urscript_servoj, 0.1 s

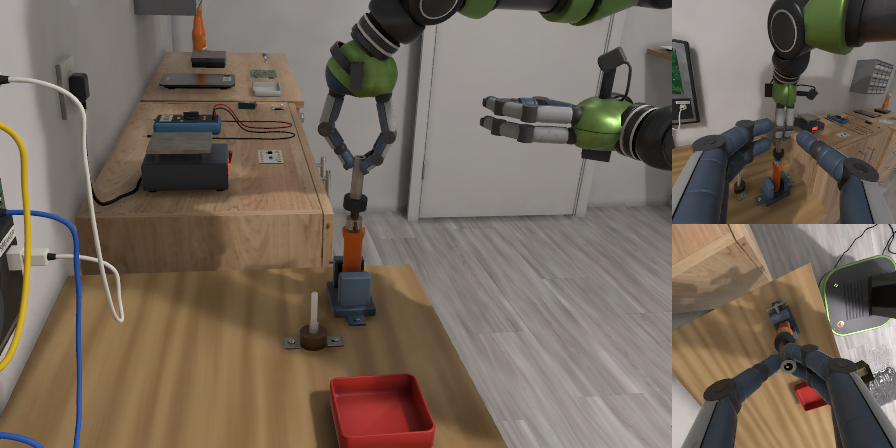R joints -24 3 89 -25 -60 -140, 518 -69 220, 0 -1 -100, -99 17 0, 4, tips 0 -10 145, 12 8 147, -12 13 146. L joints -40 -32 94 139 -35 -55, 354 -6 308, 93 -37 1, -37 -93 -1, 26, tips 0 22 145, 12 -21 146, -12 -21 146. Torso joints 836. Camera 543 773 491, 0 -92 -40, -100 -1 4
servoj([-0.4225, 0.0543, 1.5609, -0.4337, -1.0467, -2.4437]) # right
rq_move(247) # right
set_thumb([0.000, -0.010, 0.145]) # right
set_index([0.012, 0.008, 0.147]) # right
set_middle([-0.012, 0.013, 0.146]) # right
servoj([-0.6996, -0.5521, 1.6405, 2.4303, -0.6068, -0.9634]) # left
rq_move(203) # left
set_thumb([0.000, 0.022, 0.145]) # left
set_index([0.012, -0.021, 0.146]) # left
set_middle([-0.012, -0.021, 0.146]) # left
set_torso([0.836])

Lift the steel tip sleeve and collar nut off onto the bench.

servoj([-0.4226, 0.0550, 1.5659, -0.4318, -1.0534, -2.4473]) # right
rq_move(255) # right
set_thumb([0.000, -0.004, 0.142]) # right
set_index([0.012, 0.003, 0.145]) # right
set_middle([-0.012, 0.005, 0.144]) # right
servoj([-0.6988, -0.5515, 1.6402, 2.4292, -0.6069, -0.9624]) # left
